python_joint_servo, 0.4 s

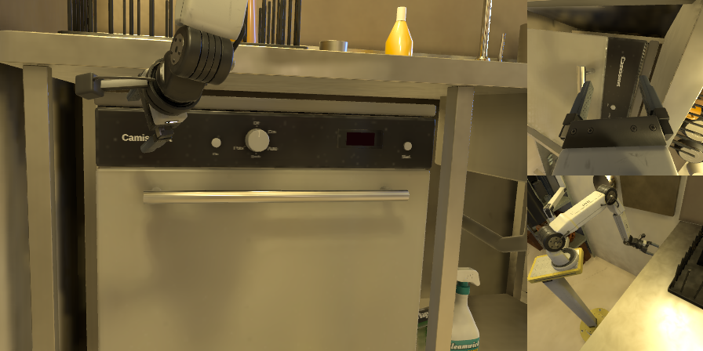R joints -33 74 95 59 -60 -106, 611 152 809, 85 -35 -41, 41 -5 91, 68. Camera 102 633 829, 53 -84 -14, -84 -54 3
arm.servo_j([-0.568, 1.298, 1.658, 1.035, -1.052, -1.855])
arm.gripper.move(0.068)

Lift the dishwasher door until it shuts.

finish()
